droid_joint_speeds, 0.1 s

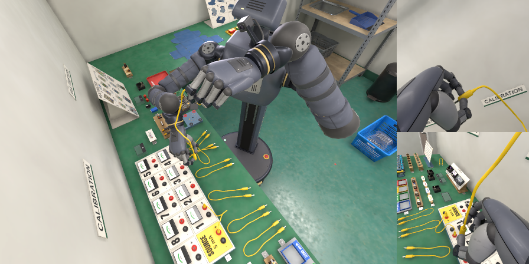R joints 70 31 -48 102 67 -78 55, 569 -31 336, -11 49 -87, 97 24 1, 11, tips 17 29 107, 18 65 108, 6 43 74, -10 40 67, -22 39 60. L joints 106 23 -47 83 63 -72 36, 604 33 679, 49 -44 -75, -72 28 -63, 0, tips 19 -36 105, 19 -56 107, 7 -45 63, -11 -43 56, -22 -42 51. Torso joints 717. Base. Camera 837 203 975, -47 -36 -81, -50 86 -9

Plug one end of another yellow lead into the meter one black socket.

[0.00, 0.00, 0.00, 0.00, 0.00, 0.00, 0.00, 0.93, 0.000, 0.026, 0.000, 0.000, -0.025, 0.000, 0.000, 0.000, 0.000, 0.000, 0.000, 0.000, 0.000, 0.000, 0.000, 0.00, 0.00, 0.00, 0.00, 0.00, 0.00, 0.00, 1.00, 0.000, 0.000, 0.000, 0.000, 0.000, 0.000, 0.000, 0.000, 0.000, 0.000, 0.000, 0.000, 0.000, 0.000, 0.000, 0.000, 0.000, 0.000, 0.00]
